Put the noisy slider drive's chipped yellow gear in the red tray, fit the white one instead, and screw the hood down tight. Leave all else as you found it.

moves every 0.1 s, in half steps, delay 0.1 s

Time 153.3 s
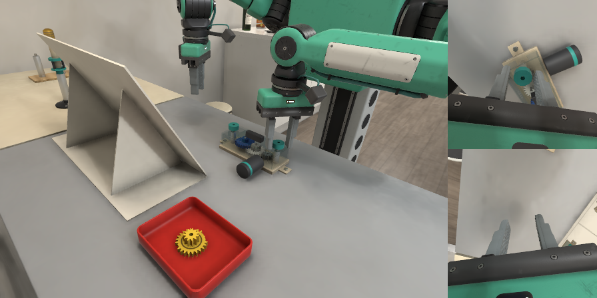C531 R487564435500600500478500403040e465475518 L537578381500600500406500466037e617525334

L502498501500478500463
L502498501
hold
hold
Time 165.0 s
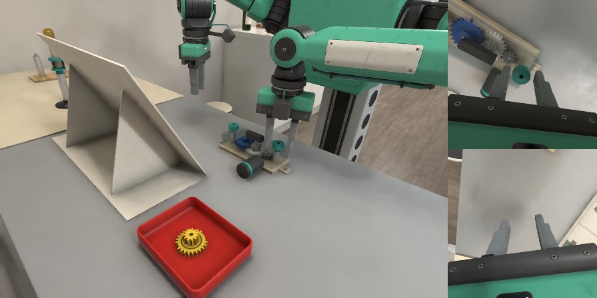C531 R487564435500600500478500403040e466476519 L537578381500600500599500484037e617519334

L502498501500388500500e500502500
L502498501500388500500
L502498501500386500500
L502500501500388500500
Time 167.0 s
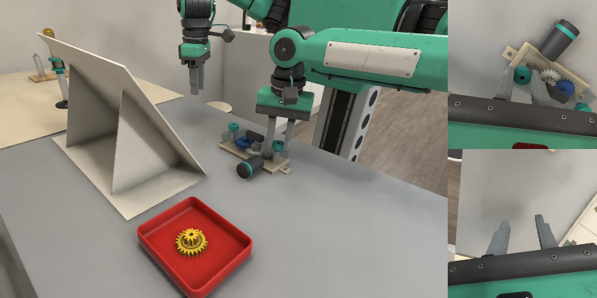C531 R487564435501600500478500403040e466476519 L537578381500600500408500539025e617521334

Re501504498 L504498499500610500500
L504498499500614500500
L504498499500614500500
L504498499500616500500
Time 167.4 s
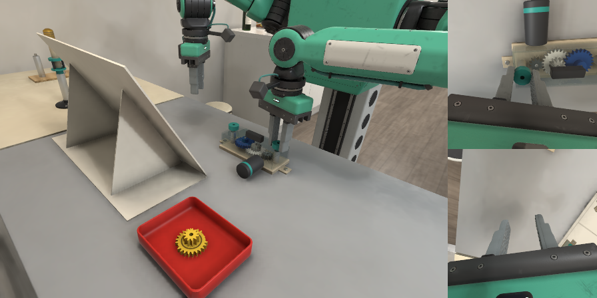C531 R487564435501600500478500403040e466476519 L537578381500600500464500593025e617519334

L504498499500616500500
L504498499500614500500
L504498499502614501500
L504498499502616501500
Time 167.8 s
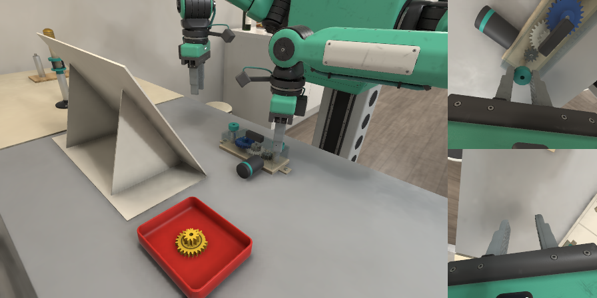C531 R487564435501600500478500403040e466476519 L537578381500600500547500588025e617520334

L504498499502616501500e500494500
L504498499500614500500
L504500499500614500500
L504500499500614500500
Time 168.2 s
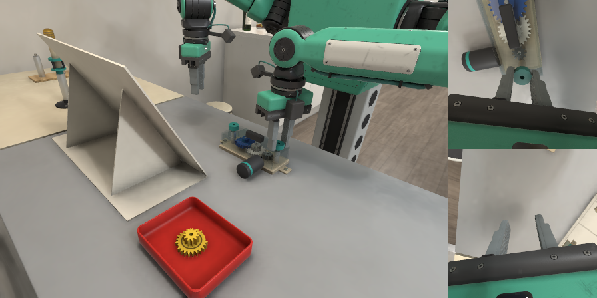C531 R487564435500600500478500403040e466476519 L537578381500600500598500522025e617519334

L504500499500614500500
L504500499500614500500e500498500
L504500499500610500500
L504500499500604500500
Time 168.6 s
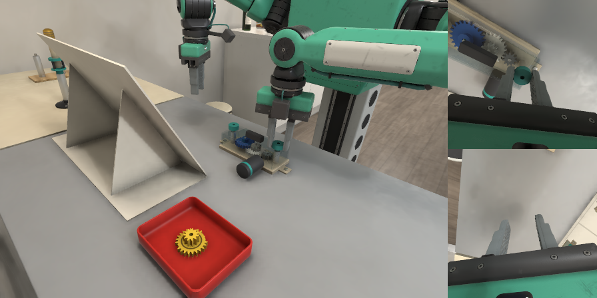C531 R487563435501600500478500403040e466475519 L537578381500600500581500442025e617519334

L504500499500590500500
L504500499500574500500
L504498499501546498500
hold
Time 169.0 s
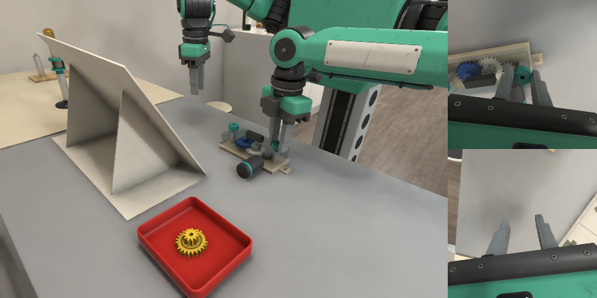C531 R487564435501600500478500403040e466476519 L537578381500600500536500407027e617519334

L502498499498506499500
hold
hold
L504498499500502500513
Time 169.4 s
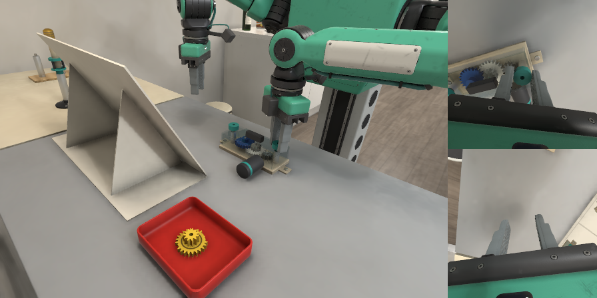C531 R487564435500600500478500403040e466476519 L537578381500600500533500406026e617519334

hold
hold
hold
L499494502
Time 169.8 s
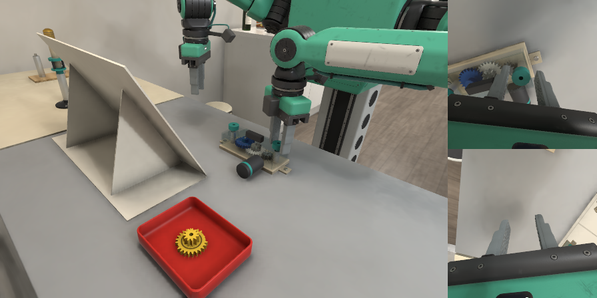C531 R487564435500600500478500403040e466476519 L538578381500600500533500406039e617519334

Re499504496 L500466500e498478501
L502436499
L512414493
L526412485
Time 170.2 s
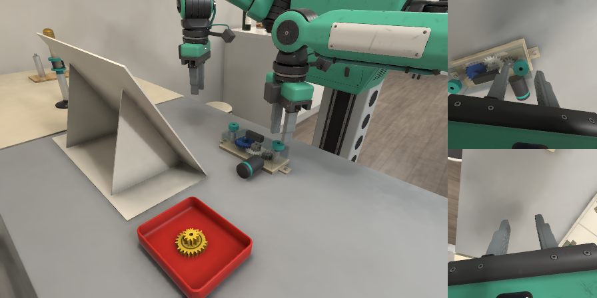C531 R487564435500600500478500403040e466476519 L538566380500600500533500405039e618512334

L551440463
L575476446500498500500
L586494436e606500488
L584498438
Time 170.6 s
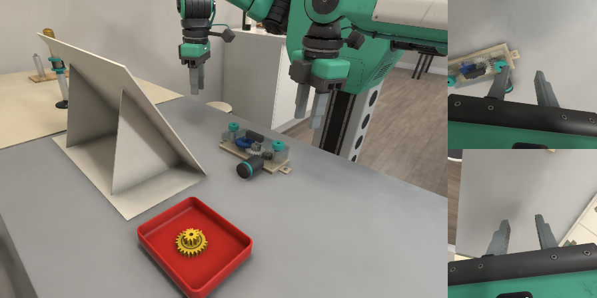C531 R487564435501600500478500403040e466476519 L553558370500600500533500406039e637510331

L570498450498498499500
L550498465
L526498483
hold
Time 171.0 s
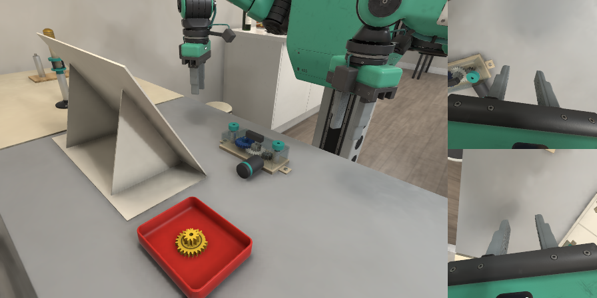C531 R487563435500600500478500403040e466476519 L564558361500600500534500406039e652511332

hold
hold
L502498501
hold
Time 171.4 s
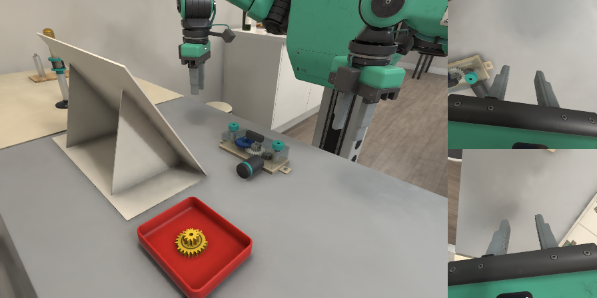C531 R487564435500600500478500403040e466476519 L564558361500600500534500406039e651511332

hold
hold
hold
hold
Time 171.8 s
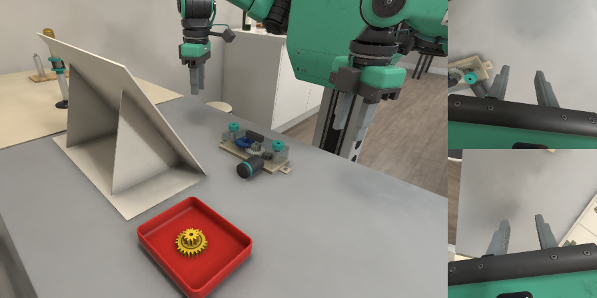C531 R487564435500600500478500403040e466476519 L564558361500600500534500406039e652511332

hold
hold
hold
hold
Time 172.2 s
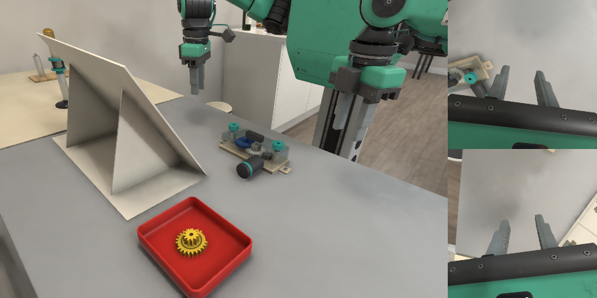C531 R487564435500600500478500403040e466476519 L564558361500600500534500406039e652511332

done
